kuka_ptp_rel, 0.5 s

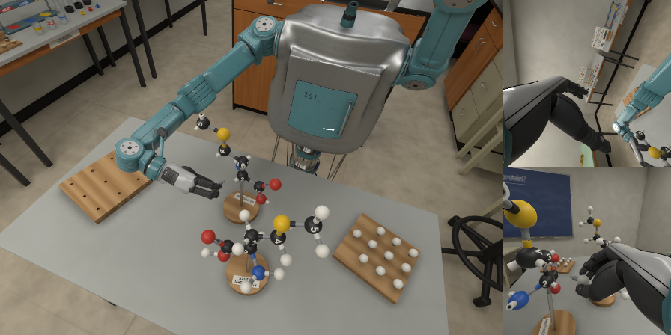R joints 70 27 -39 34 117 -97 -44, 542 -202 206, -48 60 -64, 54 78 32, 18, tips 14 30 124, 24 63 125, 5 64 125. L joints 153 -4 -82 72 119 -54 -6, 308 -216 608, 52 -21 -83, 6 98 -21, 96, tips 15 12 123, 23 -105 125, 6 -106 126. Torso joints 352. Base. Camera 899 14 779, -61 -19 -77, -36 93 5

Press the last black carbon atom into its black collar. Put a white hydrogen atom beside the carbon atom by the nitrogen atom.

R: PTP_REL {A1 -8.89, A2 4.49, A3 -1.58, A4 13.53, A5 4.37, A6 6.42, A7 8.37}
R: GRIP(3.8)
R: SET_thumb({thumb_x 0.7, thumb_y 1.0, thumb_z -0.6})
L: PTP_REL {A1 -0.06, A2 0.04, A3 -0.01, A4 -0.01, A5 0.00, A6 0.00, A7 -0.06}
L: GRIP(95.7)
